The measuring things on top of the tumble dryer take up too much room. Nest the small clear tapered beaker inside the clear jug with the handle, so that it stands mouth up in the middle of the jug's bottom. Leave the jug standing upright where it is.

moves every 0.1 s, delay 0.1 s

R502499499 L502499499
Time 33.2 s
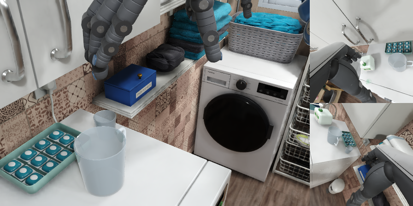C534 R543569469500600500401500485136t521485675i530648677m506649678r482650673l460647646e629528570 L497548349500600500599500516136t521515675i530352677m506351678r482350673l460353646e575535262

Li499500500m500502500
Li497500500m500527498r500515502l500503502
Li494500500m501563479r501559491l502531509
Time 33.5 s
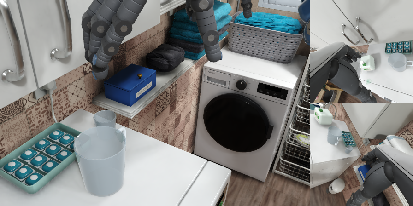C534 R543570469500600500401500485136t521485675i530648677m506649678r482650673l460647646e629528570 L497548349500600500599500516136t521515675i529352677m506353678r482351673l460353646e574535262

Li493500499m502576446r502583458l509576494
Lm503553440r503568425l510585454
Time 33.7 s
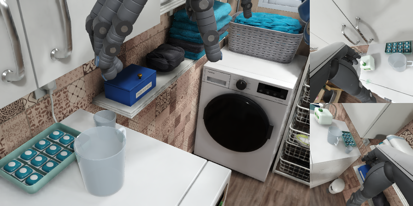C534 R543570469500600500401500485136t521485675i530648677m506649678r482650673l460647646e629528570 L497548349500600500599500516117t521516675i525352677m506402665r483395669l462376654e574535262

Lm502521459r502529436l506552436
Lm501504485r501505468l501513452
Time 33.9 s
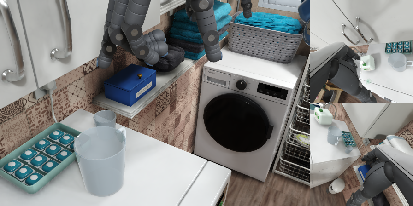C534 R543570469500600500401500485136t521485675i530648677m506649678r482650673l460647646e629528570 L497548349500600500599500516098t521516675i522356678m508437619r485443612l469443620e574535262

Lm500501491l500498483
Li500499500m500500493r501500497l501498492
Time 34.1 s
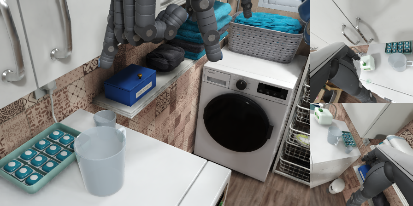C534 R543570469500600500401500485136t521485675i530648677m506649678r482650673l460647646e629528570 L497548349500600500599500516097t521516675i522357678m509438612r485443596l469446590e574535262

L501502501t500497501i500502500
L501506504500501501500t500493501i500506500
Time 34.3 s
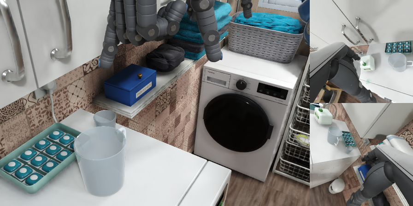C534 R543570469500600500401500485136t521485675i530648677m506649678r482650673l460647646e629528570 L497548349500600500599500516097t521516675i522356678m509438606r486443594l470445587e574535262

L499514510500502503500t500490501i500509500
L497522516500504505500t500490501i500509500
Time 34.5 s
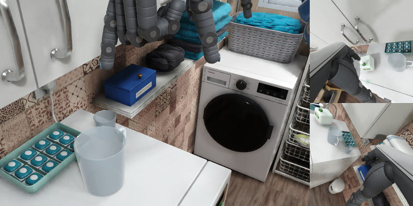C534 R543570469500600500401500485136t521485675i530648677m506649678r482650673l460647646e629528570 L497550350499600500599501515089t522510677i522362678m509438605r486443594l470444585e574536262

L495531521499505506500t500490500i500509500
L494537526499505506500t500490500i500510500
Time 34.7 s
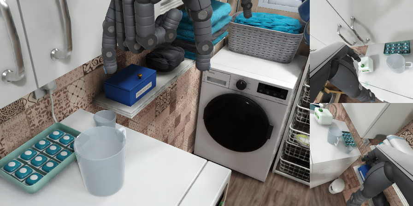C534 R543569469500600500401500485136t521485675i530648677m506649678r482650673l460647646e629528570 L496555354495600500599505512080t522504677i522368678m509438605r486443594l470444585e572539262

L493540529499505507500t500489500i500510500e486516505
L493541530499506507500t499490500i499510500e486517506
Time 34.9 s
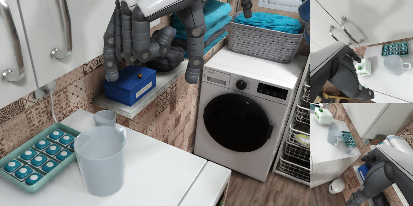C534 R543569469500600500401500485136t521485675i530648677m506649678r482650673l460647646e629528570 L494563360491600499599509508069t522497677i522375678m509438605r486443594l470444585e569542263

L494542530500506507500t500489500i500510500e485519507
L494543529500506507500t500490500i500511500
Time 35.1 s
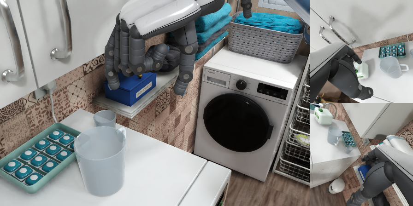C534 R543570469500600500401500485136t521485675i530648677m506649678r482650673l460647646e629528570 L491572366486599498599514504059t521490677i521381678m509438605r486443594l470444585e566546265

L493542529500506508500t500490500i500511500
L493542529500506508500t500490500i500511500
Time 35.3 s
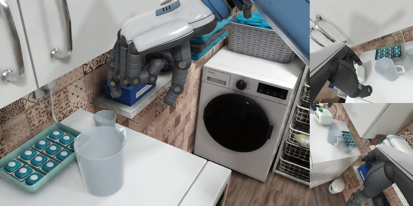C534 R543569469500600500401500485136t521485675i530648677m506649678r482650673l460647646e629528570 L489581373481598498598519499049t521483677i522388678m509438605r486443594l470444585e562550267

L492541529500506507500t500490500i500511500e482523513
L491539529499506507500t500490500i500511500e482521515
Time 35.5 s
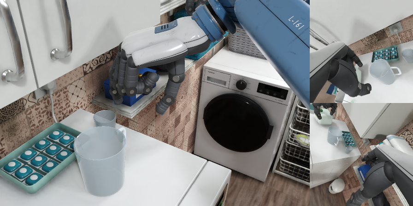C534 R543570469500600500401500485136t521485675i530648677m506649678r482650673l460647646e629528570 L487590379476597498597524495039t521477677i522395678m509438605r486443594l470444585e558555270

L490537530499506507500t500490500i500511500e481522518
L489534532500506507500t500490500i500511500e481521520
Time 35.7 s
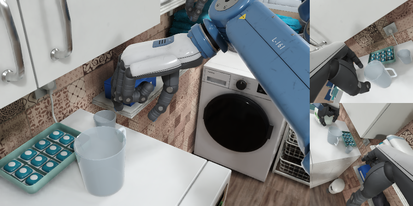C534 R543570469500600501401500485136t521485675i530648677m506649678r482650673l460647646e629528570 L485598386472596498595528490029t521471677i522402678m509438605r486443594l470444585e554559274

L486530532500506507500t500489500i500506500
L484526532499505506500t500489500i500506500
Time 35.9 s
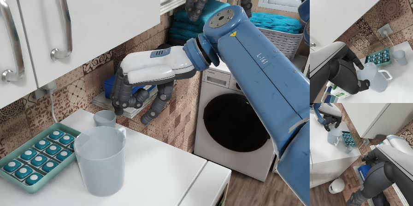C534 R543570469500600501401500485136t521485675i530648677m506649678r482650673l460647646e629527570 L482605393467595499594532486020t521465677i522409679m509438605r486443594l470444585e550562278

L482523532499505505500t500499499i500503499
L481520532499505505500t500493498i501512497m500500498r500500498l500500498e483514526
